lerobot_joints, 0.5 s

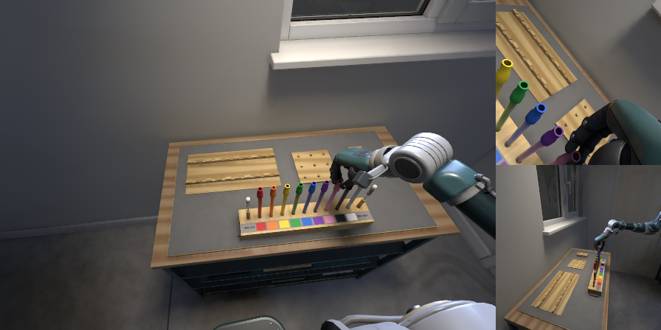R joints -24 67 20 126 62 -64 12, 409 -322 212, -4 -2 -100, 96 27 -4, 4, tips 15 36 124, 24 57 126, 6 53 125, -10 40 62, -21 39 56. Torso joints 821. Base. Head -10 52. Camera 125 -19 715, 61 -10 -79, -17 -98 0
{"j1.pos": -23.8, "j2.pos": 66.7, "j3.pos": 19.7, "j4.pos": 126.3, "j5.pos": 62.2, "j6.pos": -63.9, "j7.pos": 11.5, "grip.pos": 4, "thumb_x.pos": 14.7, "thumb_y.pos": 36.3, "thumb_z.pos": 124.3, "index_x.pos": 23.7, "index_y.pos": 56.8, "index_z.pos": 125.5, "middle_x.pos": 6.1, "middle_y.pos": 53.3, "middle_z.pos": 125.1, "ring_x.pos": -9.6, "ring_y.pos": 39.9, "ring_z.pos": 61.7, "little_x.pos": -20.7, "little_y.pos": 39.3, "little_z.pos": 55.5, "t1.pos": 820.6, "forward.pos": 0.0, "left.pos": 0.0, "turn_left.pos": 0.0, "pan.pos": -10.1, "tilt.pos": 52.0}

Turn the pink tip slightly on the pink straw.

{"j1.pos": -24.4, "j2.pos": 69.3, "j3.pos": 20.1, "j4.pos": 123.8, "j5.pos": 71.0, "j6.pos": -61.4, "j7.pos": -4.7, "grip.pos": 0, "thumb_x.pos": 16.7, "thumb_y.pos": 48.3, "thumb_z.pos": 120.3, "index_x.pos": 22.0, "index_y.pos": 50.1, "index_z.pos": 123.0, "middle_x.pos": 6.0, "middle_y.pos": 48.7, "middle_z.pos": 123.2, "ring_x.pos": -9.6, "ring_y.pos": 40.8, "ring_z.pos": 57.0, "little_x.pos": -21.0, "little_y.pos": 40.3, "little_z.pos": 52.3, "t1.pos": 820.6, "forward.pos": 0.0, "left.pos": -0.1, "turn_left.pos": 0.0, "pan.pos": -10.0, "tilt.pos": 52.0}
